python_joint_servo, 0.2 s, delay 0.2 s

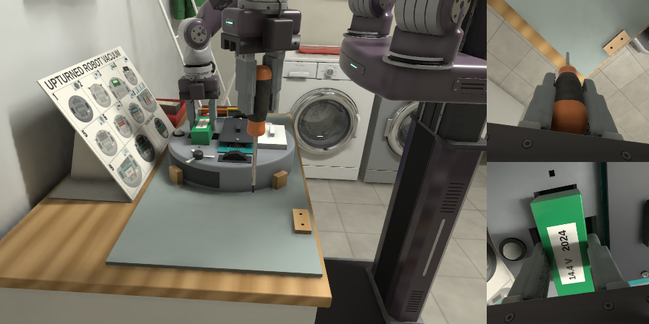R joints -29 63 17 49 4 53 -63, 513 80 111, -7 3 -100, -100 0 7, 43. L joints 37 16 25 91 0 48 87, 380 433 287, 1 0 -100, -83 -56 0, 30. Torso joints 794. Base. Camera 386 914 436, 2 -89 -46, -100 -4 3
right.servo_j([-0.509, 1.106, 0.303, 0.850, 0.076, 0.931, -1.103])
right.gripper.move(0.043)
left.servo_j([0.652, 0.276, 0.443, 1.582, 0.005, 0.834, 1.511])
left.gripper.move(0.030)
torso.move(0.794)
base.move(0.000, 0.000, 0.000)

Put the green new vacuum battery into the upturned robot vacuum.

right.servo_j([-0.516, 1.074, 0.336, 0.885, 0.027, 0.857, -1.065])
right.gripper.move(0.033)
left.servo_j([0.650, 0.278, 0.442, 1.580, 0.004, 0.836, 1.514])
left.gripper.move(0.021)
